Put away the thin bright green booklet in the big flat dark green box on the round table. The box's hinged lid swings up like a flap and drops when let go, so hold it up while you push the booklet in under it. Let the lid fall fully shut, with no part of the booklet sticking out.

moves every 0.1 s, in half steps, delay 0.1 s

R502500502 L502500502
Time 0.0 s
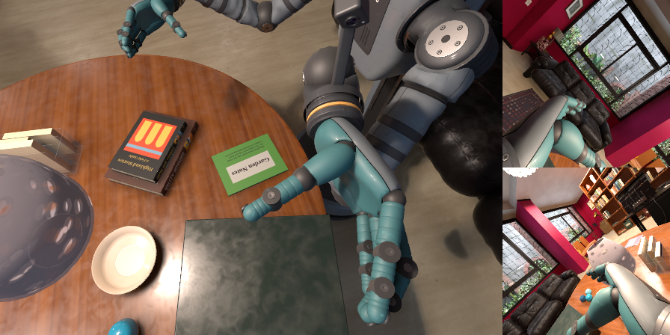C562 R444588376534513407407490465096t515488623i521606624m504606625r487607622l472604602e505623441 L510556261435499424424502565096t515512623i521394624m504394625r487393622l472396602e543619301

R503506493503502504500t500506501i500494501m500494500r500494500l500496502 L498502502499502496500e499506508
R507514481507506509500t500511501i500489501m500488500r500488500l500491504 L490508503498504488500e495512519
R511526466512510516500t500511501i500488501m500488500r500488500 L483516506497508480500e495518525
R514538454517514522500t500512500i500488500m500488500r500488500 L477522509496510472500e500522526
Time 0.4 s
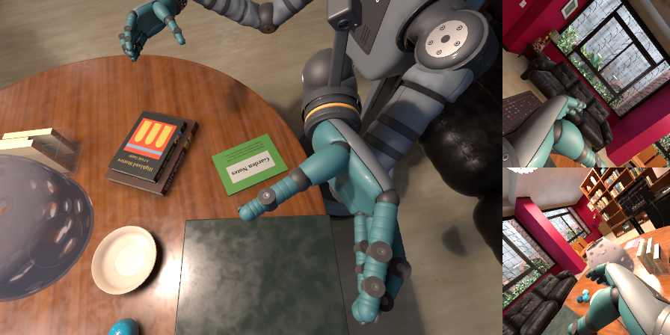C562 R445591373530518406406487467086t515496624i521597626m504598625r488598622l472598605e506623441 L508558261434503425425507566096t515512623i521394624m504394625r487393622l472396602e543621303

R513544450520516525500t500512500i500489500m500488500r500488500l501495503 L475524510496512468500e506518517
R515544449520516525500t500512500i500489500m500488500r500488500l501491503 L473524510496512468500
R515546451519514524500t500513500i500489500m500488500r500488500l501486503 L473524510496512468500
R514548454521514523500t500511500i500488500m500488500r500488500l500484501 L473526510495512466500
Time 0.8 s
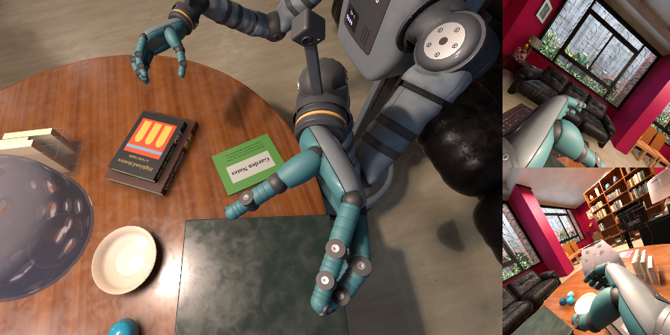C562 R447601362514536408407473475058t515510624i521583626m504583625r488583622l473590609e511629438 L502564263430517431436526572096t515512623i521394624m504394625r487393622l472396602e544624307

R514548456523516523500t500510500i500488500m500488500r500489500l500488500 L475528512495512466500
R514548460523516521500t500508500i500494500m500495500r500495500l500491500 L475528512494512469500
R513550462525514521500t500502500i500496500m500496500r500496500e517510492 L475528512494512469500
R513552464525514521500t500503500e508504501 L476530514494514469500
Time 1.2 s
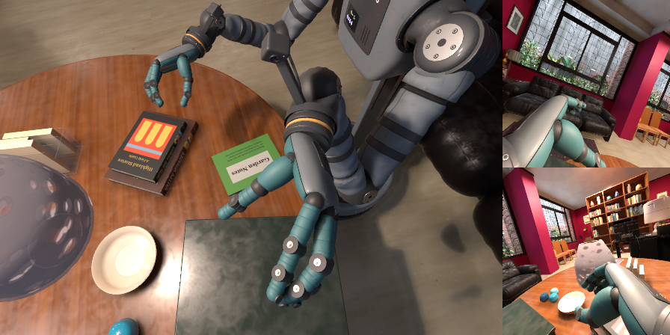C562 R449613353497553415410462480035t515522624i521571626m504572625r488572622l473574609e517633433 L496571266430532436451543576096t515512623i521394624m504394625r487393622l472396602e547626305

R513554466527514520500t500503499i500496499m500498499e506504499 L476532516494514469500
R516554467527512518500t501513497i500493498m500496499e507506491 L476532516494514469500
R516554469527512518500t500503500i500499500m500499500e506504487 L476532516492514469500
R516556471529512516500t500498501i500503501m500501501e506504483 L478532515492514471500
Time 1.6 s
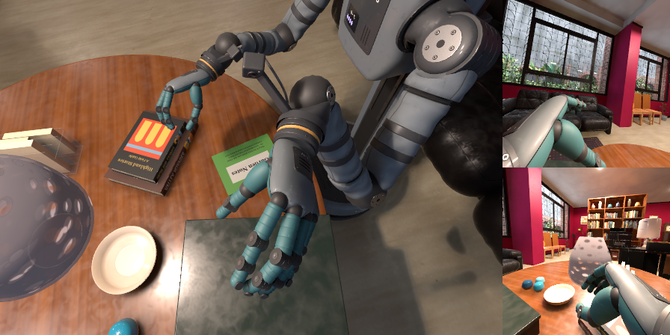C562 R451626345480567429414453480024t516529623i521566624m504569625r488570622l473572609e519634433 L490579269433546442472557577096t515512623i521394624m504394625r487393622l472396602e551627304

R518558471531512516500e505502479 L480532515492514471500
R520558471531512516500m500501500e507504475 L480534517492516471500
R520558473531512516500e515508466 L480534519492516471500
R521560475530510514500 L483536521490516471500
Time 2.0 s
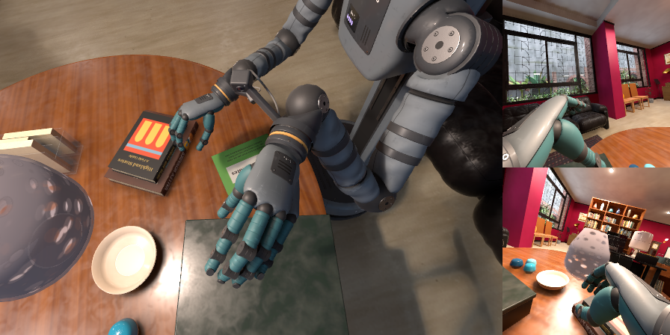C562 R454639339465578448418448476031t515524624i521570626m504570625r488570622l473572609e521635428 L485587272438557445494566575096t515512623i521394624m504394625r487393622l472396602e555627302

R523560477532508514500 L483536521490516471500
R525560476532508512500 L483534521490516471500
R521560479528508510500e513498464 L485536522488516471500e516494486
R516560482521506509500e491492477 L487538522488518473500
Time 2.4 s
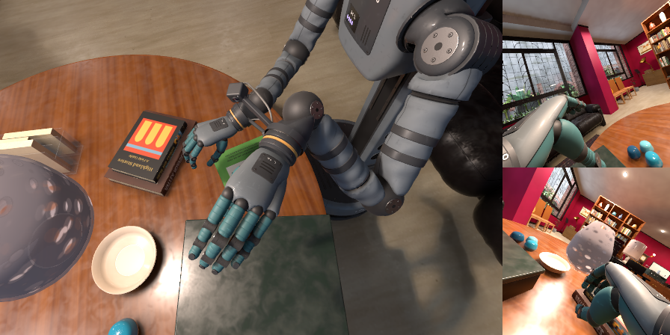C562 R459653334455584470421447469031t515524624i521570626m504570625r488570622l473572609e526638419 L482595276446566448518570569096t515512623i521394624m504394625r487393622l472396602e558627300

R504558487513504506500e478486489 L487538522488518473500
R497558492e473484494 L487536522488518473500
R495550497502500500500e479488495 L487536524488518473500
R494540501e487492494 L489538524488518473500
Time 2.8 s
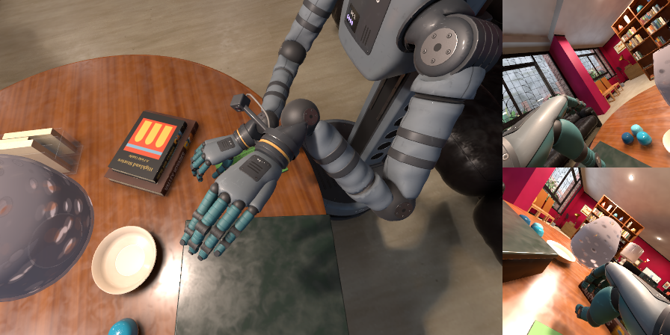C562 R459666332451585479423447466031t515524624i521570626m504570625r488570622l473572609e523635416 L479604281453571448542570558096t515512623i521394624m504394625r487393622l472396602e562626297

R498524500e491494495 L491532521489518477500
R500510500 L492524517492514483500
L495516511494508489500
hold
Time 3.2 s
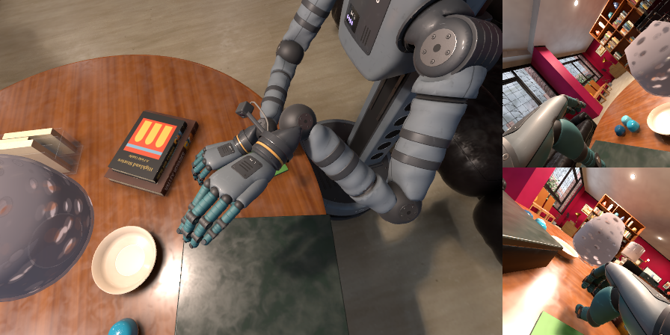C562 R459671332451585479422447466031t515524624i521570626m504570625r488570622l473572609e521634415 L477611285459574448559566547096t515512623i521394624m504394625r487393622l472396602e564625295

hold
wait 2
L503498504
R501496504
L503498504
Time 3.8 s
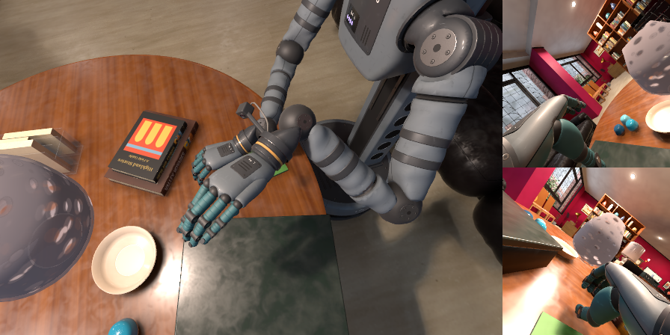C562 R459671332451585479422447466031t515524624i521570626m504570625r488570622l473572609e521634415 L477612285459574447559566547096t515512623i521394624m504394625r487393622l472396602e564625295

hold
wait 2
R502502502
R502506500
R502508500
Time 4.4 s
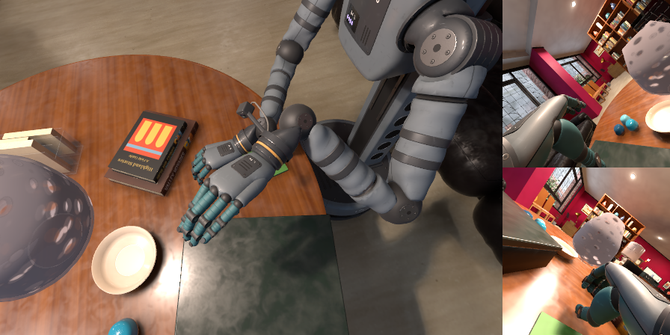C562 R458671332451585479422447466031t515524624i521570626m504570625r488570622l473572609e521634415 L477612285459575447559566547096t515512623i521394624m504394625r487393622l472396602e564625295

R502508500e493496497
R504508499e490492497
R502508500e490492497
R500508502
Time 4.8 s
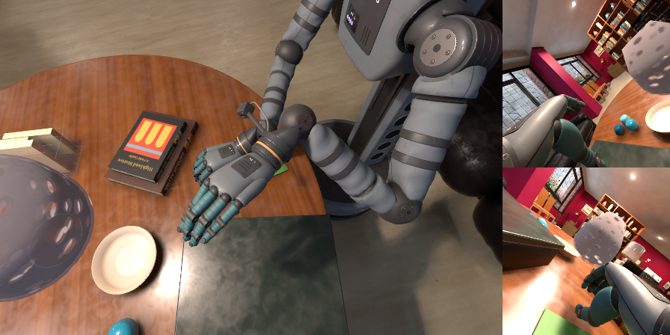C562 R459673331451585479422447466031t515524624i521570626m504570625r488570622l473572609e520633414 L477611285459575447559566547096t515512623i521394624m504394625r487393622l472396602e564625295

R500508502
R500508502
R502510502e495494497
R502510500e491492495
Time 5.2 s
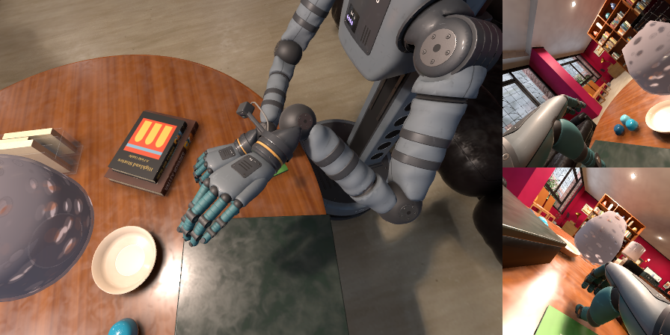C562 R459675331451585479422447466031t515524624i521570626m504570625r488570622l473572609e520633414 L477612285459575447559566547096t515512623i521394624m504394625r487393622l472396602e564625295

R500508500e491494495
R502506502e493496497 L500498502
R500498502e500500498 L500498502
Rt500497500
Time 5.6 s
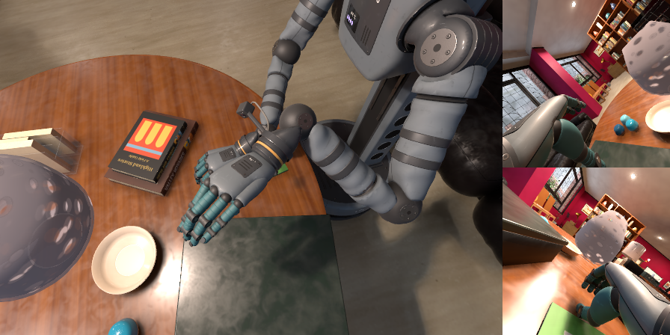C562 R459677331451585479422447466029t515526624i521570626m504570625r488570622l473572609e518632414 L477611285459574447559566547096t515512623i521394624m504394625r487393622l472396602e564625295

Rt500497500 L502500502
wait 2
Rt500498501
hold
R507500507
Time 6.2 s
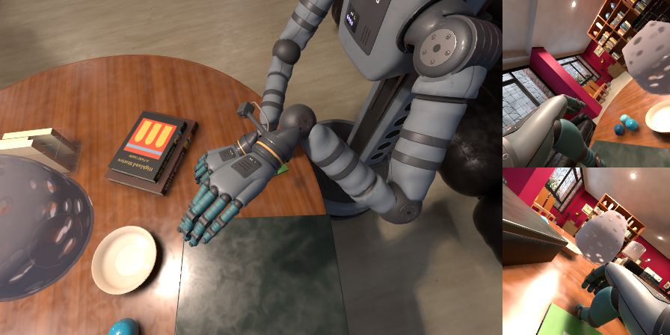C562 R459676331451585479422447466031t515524624i521570626m504570625r488570622l473572609e519632414 L477612285459575447559566547096t515512623i521394624m504394625r487393622l472396602e564625295

R518500512
R528500514t500497500
R535500517
R541500518
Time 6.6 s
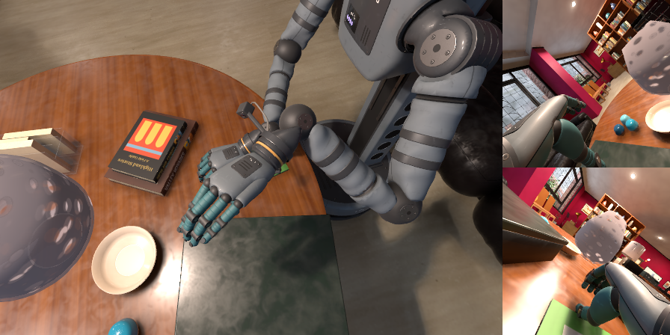C562 R462676333451585479422447466030t515525625i521570626m504570625r488570622l473572609e520634416 L477612285459575447559566547096t515512623i521394624m504394625r487393622l472396602e564625295

R543502520
R543502520t500495501
R541502520
R543502520t499494501e511508523
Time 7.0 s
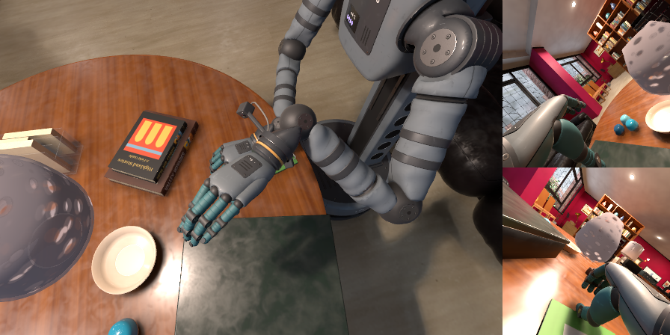C562 R471676337451585479422447466029t515526624i521570626m504570625r488570622l473572609e524637422 L477612285459574447559566547096t515512623i521394624m504394625r487393622l472396602e564625295

R543504520
R541504520t499494500
R541504520t500493500
R543502520
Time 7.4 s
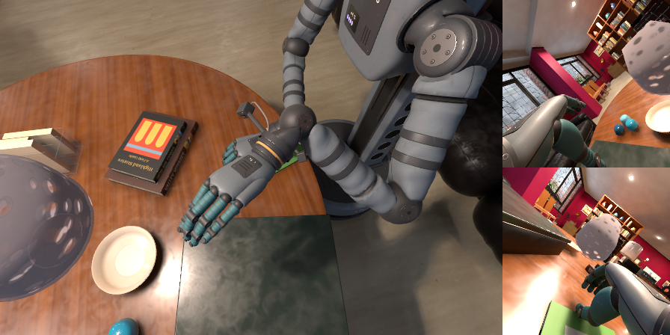C562 R480676341451585479422447466029t515525624i521570626m504570625r488570622l473572609e527639427 L477612285459575447559566547096t515512623i521394624m504394625r487393622l472396602e564625295

R543502520
R543504520
R543504520
R541504520t499494501 L501504506497504496500
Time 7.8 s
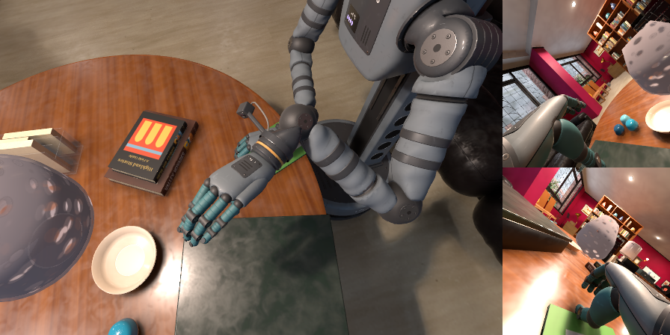C562 R487676344451585479422447466031t515523624i521570626m504570625r488570622l473572609e532641431 L477612285459575447559566547096t515512623i521394624m504394625r487393622l472396602e564625295

R543504520e513502518 L498514512495508491500
R537496519 L497526519490514485500
R526484514t499494501i500501500m500501500r500501500l500501500 L495536523485520480500
R523474521498498502500t499489501i500507500m500507500r500507500l500507500 L496540527485522478500
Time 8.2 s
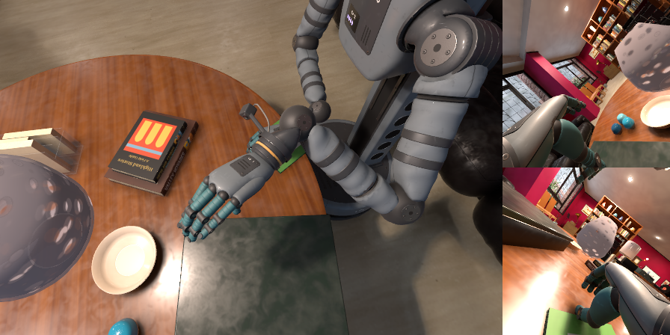C562 R497676348451585479422447466033t515522624i521570626m504570625r488570622l473572609e535642435 L476615287461575447566563540096t515512623i521394624m504394625r487393622l472396602e565625294

R532472538495494505500t500488500i500510500m500510500r500510500l500510500 L496542529485522478500
R545478560493490507500t501495500r500509500 L496542531483524478500
R557486577491488509500t501500499 L496540531483524480500
R563490586491488511500e513472593 L498540531483524480500
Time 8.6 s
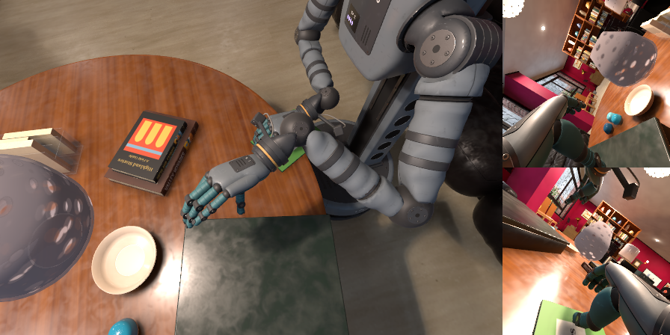C562 R504670356450583474426444464054t514510625i521579626m504579625r488579622l473581610e538641445 L475624293464574444582554520096t515512623i521394624m504394625r487393622l472396602e568624293

R565492588491488511500t500502500 L500540530481526480500
R565492588491488511500t500501500 L500540530481526482500
R565492588491486511500 L501540532482524484500
R565492586491486511500 L501540534482526484500
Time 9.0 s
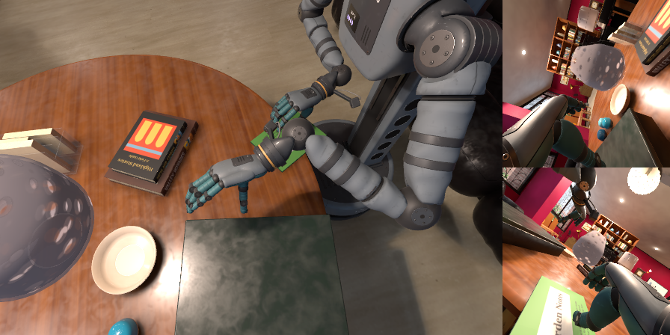C562 R517668373447577466433437462052t515513625i521580626m504580625r487581622l473582609e542633465 L475632298464572441590544499096t515512623i521394624m504394625r487393622l472396602e570622291

R563494586491488511500 L503538534482526484500
R555506577490486512500 L505538534482526486500
R545522560488482514500 L505538534480528489500
R530544540486480518500e492500497 L507538533478528489500
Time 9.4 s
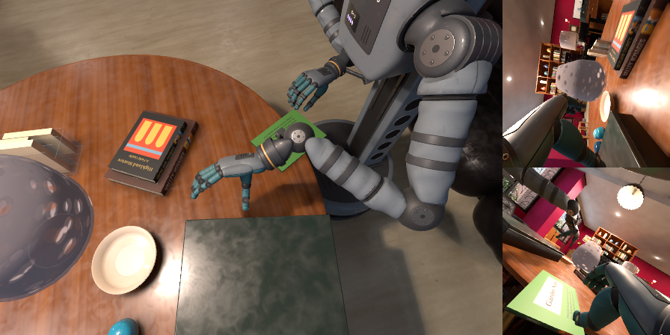C562 R530666391444570455443429460052t515513625i521580626m504580625r487581622l473582609e544622479 L475641306461568438592531476096t515512623i521394624m504394625r487393622l472396602e571622291

R515562522485478520500e488522475 L509536535479526491500
R503564506486478518500 L509536537479526493500
R495554495490480516500 L511536537477526493500
R485536482493488509500 L513534537477526495500
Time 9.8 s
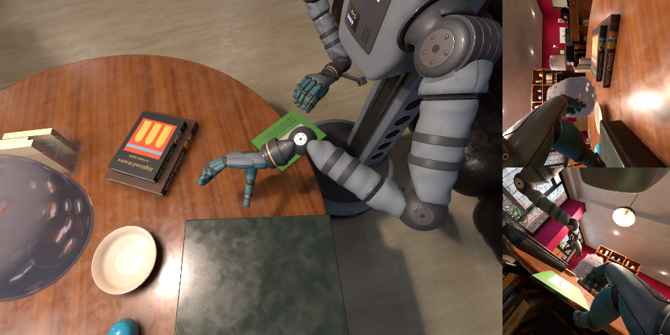C562 R535677398444555438462416461052t515513625i521580626m504580625r487581622l473582609e543626475 L476650314451559436585517450096t515512623i521394624m504394625r487393622l472396602e572622291

R476516471497494505500 L514532538477526497500
R475504467 L513528533479524497500e500500500
R478500473 L512522525482518499500e498498498
R486500484 L506512513488510500500
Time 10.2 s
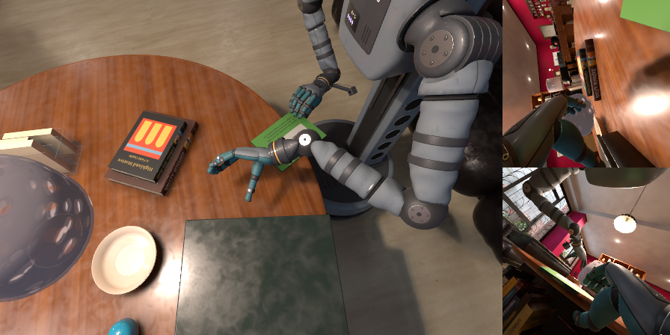C562 R531682392446550432469413461052t515513625i521580626m504580625r487581622l473582609e540630470 L478657322441550437574504433096t515512623i521394624m504394625r487393622l472396602e573623291

R495500493 L503504508
L502500502500502500500
hold
hold
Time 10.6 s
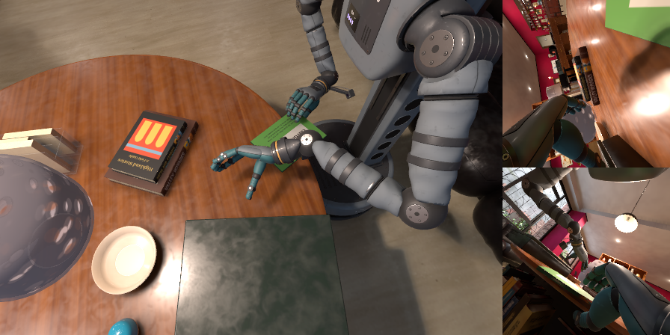C562 R529682390446550432469413461052t515513625i521580626m504580625r487581622l473582609e540630469 L479659324438547437571500429096t515512623i521394624m504394625r487393622l472396602e573623291

hold
L500500500
L500500498
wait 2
Rt500501500i500499500r500499500l500501500 L502502500
R500500498t500505500i500495500m500495500r500495500l500496500 L502508498
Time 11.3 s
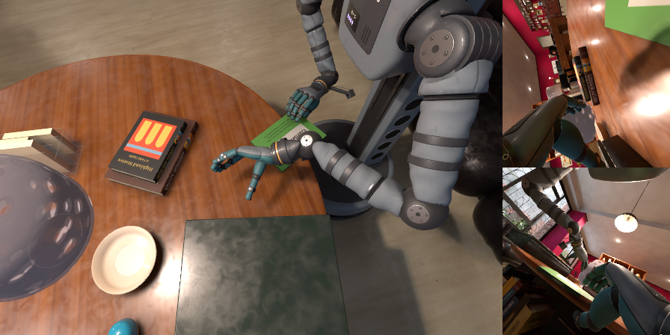C562 R529682390446550432468413461052t515513625i521580626m504580625r487581622l473582609e540630469 L479659324437547438571500429096t515512623i521394624m504394625r487393622l472396602e573623291

R497500496l500496500 L501518494
R495500495t500505500i500494500m500495500r500495500 L501528492
R495498495t500504500i500494500m500495500r500495500l500497500 L501536490
Rt500504500i500494500m500495500r500495500l500496500 L502536488
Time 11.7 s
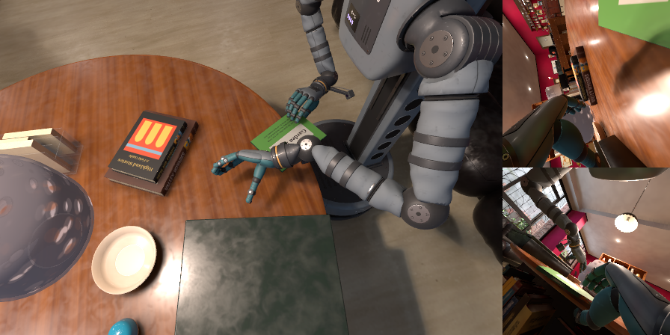C562 R528682389446550432469413461042t515518625i521575626m504575625r488576622l473579609e539630468 L479663322438547437571500429096t515512623i521394624m504394625r487393622l472396602e574623292

Rt500504500i500494500m500495500r500495500 L502532484
Rt500505500i500494500m500495500r500495500l500496500 L501526482
Rt500505500i500494500m500495500r500495500l500496500 L501518480
Rt500505500i500494500m500495500r500494500l500496500 L501510482
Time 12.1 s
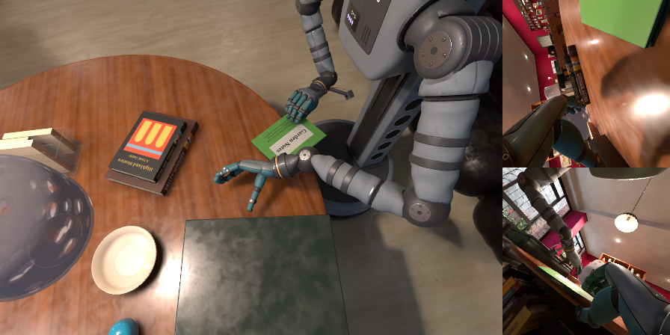C562 R528682389446550432469413461031t515522625i521567626m504569625r488570622l473575609e539630468 L479670319437547438571500429096t515512623i521394624m504394625r487393622l472396602e575625293

Rt500505500i500494500m500495500r500494500l500496500 L502506486
Rt500505500i500494500m500495500r500494500l500495500 L501504492
Rt500505500i500493500m500495500r500494500l500495500
Rt500505500i500493500m500495500r500494500l500495500
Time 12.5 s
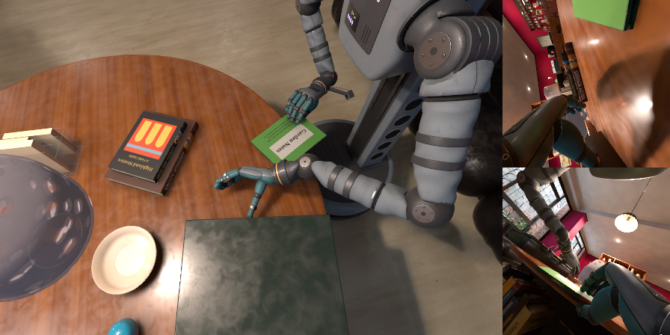C562 R528682389446550432469413461018t515528625i521560626m504563625r488563622l473569610e539630468 L479672316437547438571500429096t515512623i521394624m504394625r487393622l472396602e576624292

Rt499500500i500498499m500495500r500494500l500495500
Rt500505499i500494498m500499500r500493500l500493500
R500502500t501514495i499490496m500497498r500497499l500489500
Rt503524491i499485495m500495497r501496498
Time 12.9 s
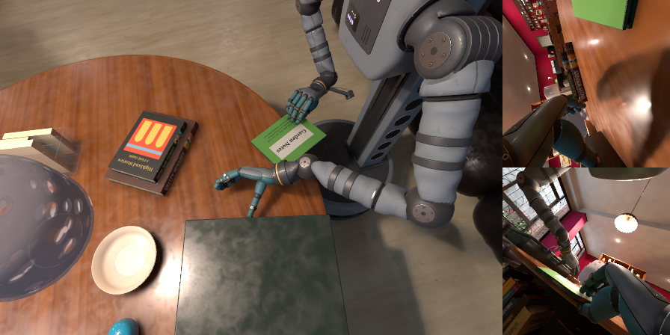C562 R528682389446550432469413461014t515530625i521558626m504560626r487557623l472563610e539630468 L479672316437547438571500429096t515512623i521394624m504394625r487393622l472396602e576624292

Rt503524491i499484494m500493497r501494497
Rt503518493i499483493m501492496
Ri498483493
Rt504517494m501491496r501493497l500499500 L502498500
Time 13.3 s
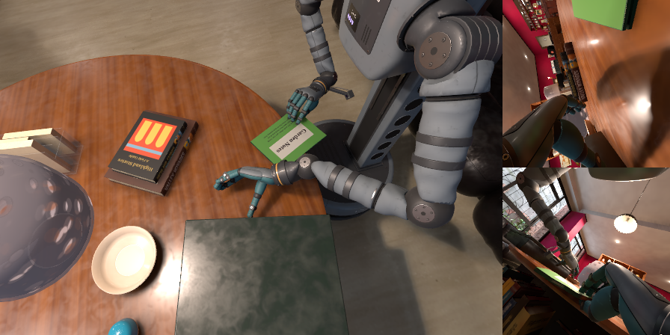C562 R528681389445549432469413462004t514538622i523555626m504559625r487557622l472554610e539630468 L479672316437547438571500429096t515512623i521394624m504394625r487393622l472396602e576624292

L501498496
L501500492
L501500492
Rt506517493m500490496l500499500 L503500492
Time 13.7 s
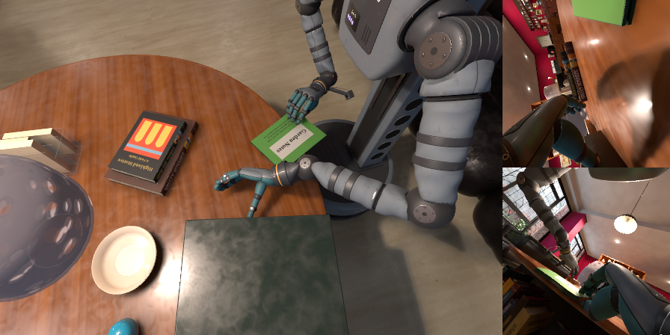C562 R528681389445549432470413462002t513539622i522553625m505559625r487557622l472553610e539630468 L479672315437547438571500429096t515512623i521394624m504394625r487393622l472396602e577624292

L503500490
L501498490
L501498490
L500498488
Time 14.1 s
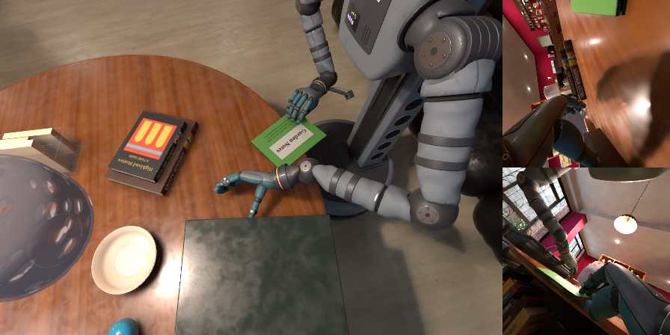C562 R528681389445549432470413462002t513539622i522553625m504559625r488557622l472552610e539630468 L479672313437547438571500429096t515512623i521394624m504394625r487393622l472396602e577623291

R500500500500500500500 L500500500500500500500
Rt507517494i498485494m500489496r501493497
Lt499502499
hold
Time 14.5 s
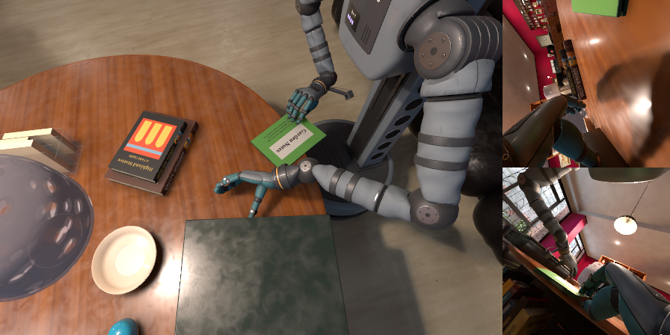C562 R528681388445548432471412462002t514539622i522553625m504558625r488556622l472552610e539630468 L479672313438547438571500429096t515512623i521394624m504394625r487393622l472396602e577623291

Rt507519493l500499500
hold
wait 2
Rt508519492i497486494m501489495l500499500
hold
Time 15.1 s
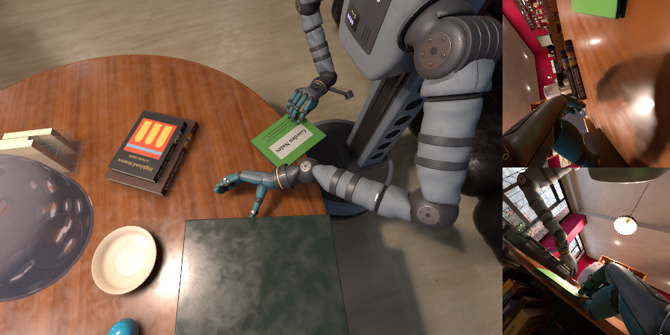C562 R528681388445548432471412462001t514539623i523551625m503558625r488556621l472551610e539630468 L479672313438547438571500429096t516512623i521394624m504394625r487393622l472396602e577623291

hold
Rl501499499
R502496500 L500496500t498501499
R500484498500500498500t509520493l501499499 L500490500
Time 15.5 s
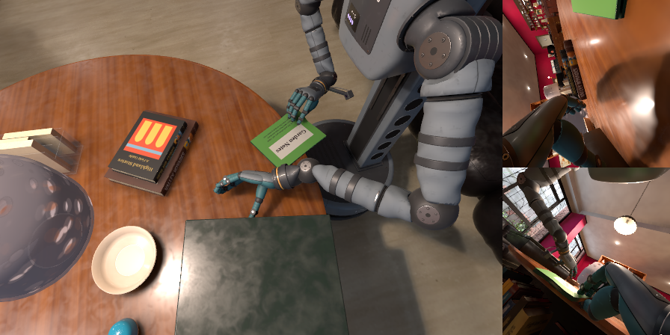C562 R528680388445548432471412462000t515539623i524549625m504558625r488556621l472551610e539630468 L479672313438547438571500429096t516512623i521394624m504394625r487393622l472396602e577623291

R497470496498500500500 L500482500498500500500t498500499
R495454495496500503500 L500476500
R495444493494502503500t507520492i495486494m501490496r500499500 L500470500t499499500
R495444493i495484493m501491496r499502501 L502468500t500498501
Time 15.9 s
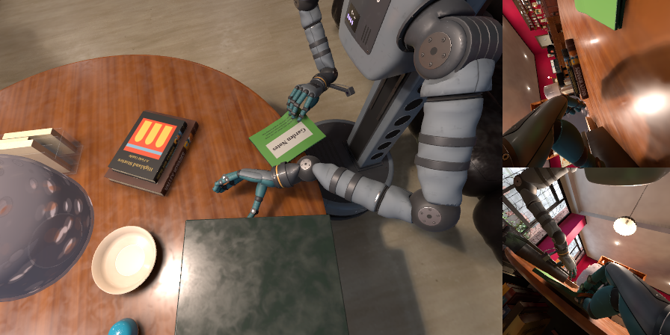C562 R527674388445547431471412462000t517540623i525549625m504554624r488551619l473550609e538627471 L479668313438547437571500429096t515511622i521394624m504394625r487393622l472396602e577622290

R493444493496500503500 L502460498500502500500t497497501
R491444491495498505500 L502452498502504498500
R488444486493496505500t506522491i500485494m500495498 L501446496502506498500t495498500
R481446478493496505500 L503440492503506495500t494499500
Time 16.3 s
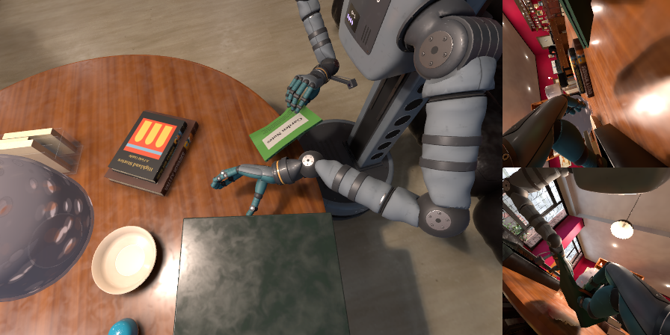C562 R525662386444545430473410465000t518539624i519551626m504551623r488552620l473550609e536623476 L479660312437548439570500428096t519509623i521394624m504394625r487393622l472396602e577617286

R474448473493494505500t502521491i499484493m500498499 L504432487503508493500
R467450468491490505500t498523490i497484493m500498499 L506426483503508493500t493500499
R463450465491488505500t497522490 L505422479502508498500t492501499
R458450461491488507500 L504422473498508500500
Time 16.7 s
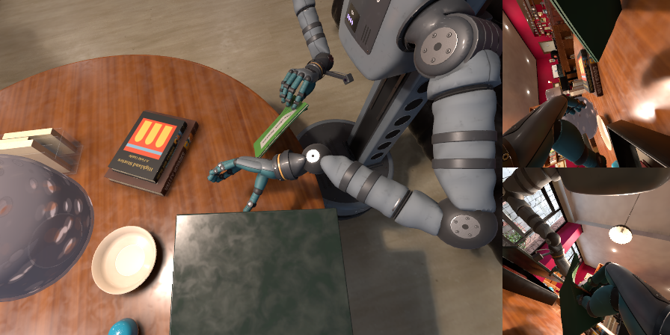C562 R520650379446539425477408468000t521542623i524550626m504549623r487553620l473550609e531620477 L480646310436552444566500425096t518506624i521394624m504394625r487393622l472396602e578605279

R458450458491488507500 L503422467497508505500t493502499
R461452455491486505500i498482492m501497499 L505422463493506507500
R467456452491486505500 L507422461491506509500
R472462447491486505500 L506424457491506511500
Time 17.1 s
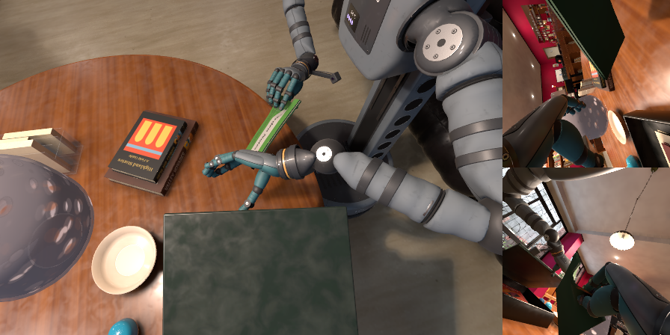C562 R511639370453532418484405472000t520542623i521551626m504549623r487553620l473550609e524618474 L481629305431549447562501421094t515504624i521394624m504394625r487393622l472396602e582591275

R479466440491484505500m500496498 L505426453490506512500t497504499
R485468435491482505500 L505428451490506512500
R490474433490482503500 L507430449490506514500t498504499
R494476430490482503500 L506434445490504514500t499504499
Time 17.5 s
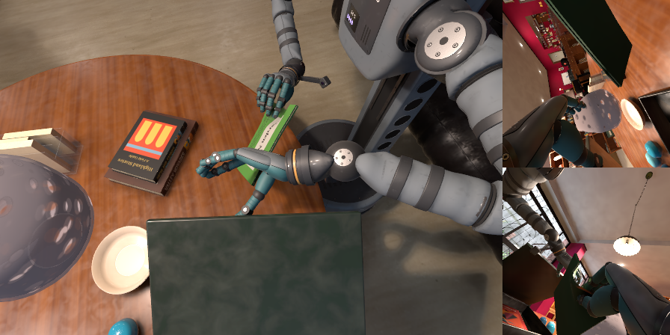C562 R506631356462525411491403477000t520542623i523551626m504549624r487553620l473550609e517620466 L481613296425539447558500418095t513504624i521394624m504394625r487393622l472396602e590578274

R497478436492484503500 L505440449490504514500t500504499
R499484450494486503500 L504452459491504511500
R499490468494492503500t498519491i496484493m500496498 L504470473t499503499
Rt497514495i496487495m500498499l499501500 L505486489496500503500t499503499
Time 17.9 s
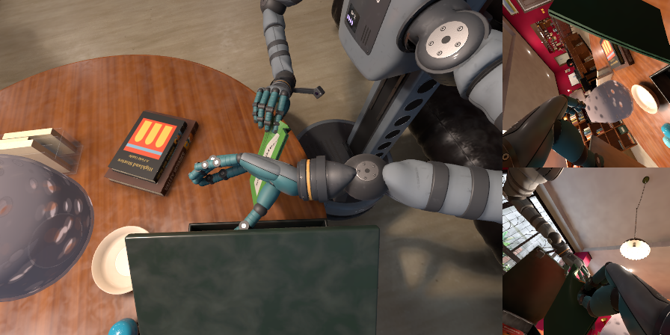C562 R505627342474519405496402481000t520542623i523551626m504550624r487553620l473550609e510622454 L482599286420528448555500416095t515505624i521394624m504394625r487393622l472396602e596570276

R502496500i497490496l499502500
R503498504500500500500t498515494i499489495
Rt498516493i499488495m501496498
Rt498516493
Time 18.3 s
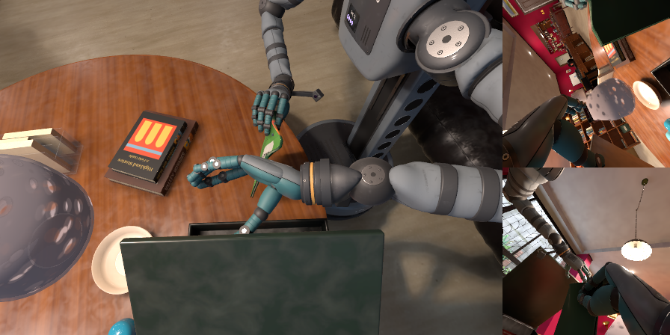C562 R505626340475518405496402482000t519544623i521553626m503551625r487553620l473551609e510623452 L482598284419527448554500416095t516504624i521394624m504394625r487393622l472396602e597569276

R500498502t498517492i498486494
Rt498518492i499485494
Rt499519491i499484493m501494497
hold
